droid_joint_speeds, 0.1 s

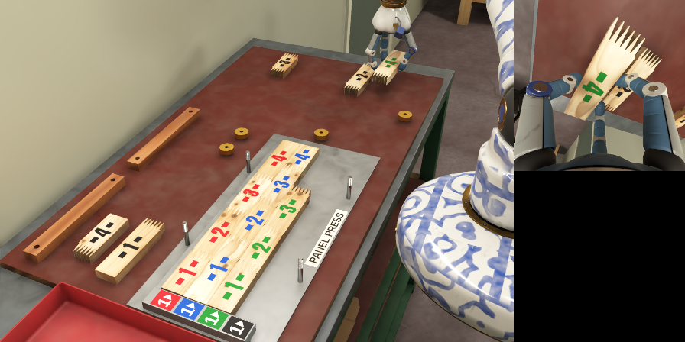R joints 75 68 50 51 -48 76 -34, 412 -518 81, 0 -1 -100, 100 -5 0, 53, tips 0 -37 147, 28 18 146, -29 17 146. Torso joints 562. Base. Camera 89 835 722, 38 -72 -58, -90 -44 -3

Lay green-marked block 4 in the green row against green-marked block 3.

[-0.01, -0.02, 0.00, -0.02, 0.02, 0.03, -0.01, 0.73, 0.000, 0.000, 0.000, 0.000, 0.000, 0.000, 0.000, 0.000, 0.000, 0.000, 0.000, 0.000, 0.00]
